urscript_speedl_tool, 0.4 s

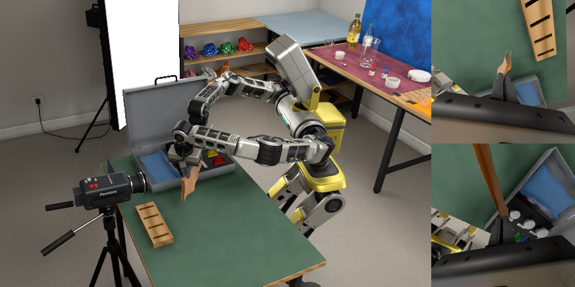R -40 932 1411, 4 98 18, -97 0 24, 3. L -81 931 1235, 4 99 17, -97 0 23, 3. Base. Camera 1130, 2 54 84, 100 -3 0

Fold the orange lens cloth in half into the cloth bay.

speedl(in_tool([-0.034, 0.084, 0.007, -0.19, 0.07, -0.28]), a=5) # right
rq_move(241) # right
speedl(in_tool([-0.038, 0.023, 0.007, -0.14, 0.05, -0.22]), a=5) # left
rq_move(241) # left
set_base([0.000, 0.000, 0.000])
